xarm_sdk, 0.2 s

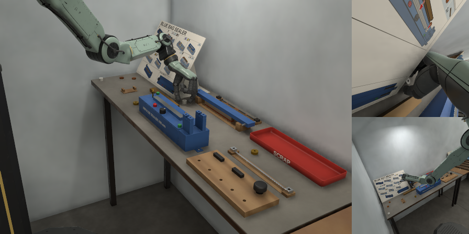R 681 85 22, -20 -17 -97, 64 -77 0, 18, tips 19 30 148, 20 82 150, 8 53 89, -13 48 80. Base. Camera -225 -1154 671, 51 74 -43, 83 -56 2
arm.set_servo_cartesian([680.7, 85.1, 22.3, -179.9, 15.1, 40.1])
arm.set_gripper_position(135)
arm.move_thumb(19.2, 30.0, 148.5)
arm.move_index(20.2, 81.9, 149.9)
arm.move_middle(8.0, 52.7, 89.3)
arm.move_ring(-13.3, 48.2, 79.9)
base.move(0.0, 0.0, 0.0)

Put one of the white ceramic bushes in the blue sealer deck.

arm.set_servo_cartesian([680.8, 85.0, 19.1, -179.8, 14.6, 40.5])
arm.set_gripper_position(48)
arm.move_thumb(19.2, 39.7, 148.5)
arm.move_index(20.7, 72.7, 149.9)
arm.move_middle(8.1, 53.5, 88.9)
arm.move_ring(-13.3, 48.2, 80.0)
